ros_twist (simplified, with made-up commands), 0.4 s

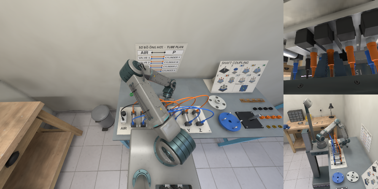R 313 -19 82, -70 18 -69, -24 -97 -1, 12. Base. Head 0 54. Camera -4 150 759, 58 0 -81, 0 -100 0

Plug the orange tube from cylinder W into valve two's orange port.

twist: {linear: {x: 0.002, y: -0.002, z: 0.001}, angular: {x: 0.00, y: 0.00, z: 0.00}}
gripper: {position: 0.024}
cmd_vel: {linear: {x: 0.000, y: 0.000}, angular: {z: 0.000}}
head: {pan: 0.00, tilt: 0.00}
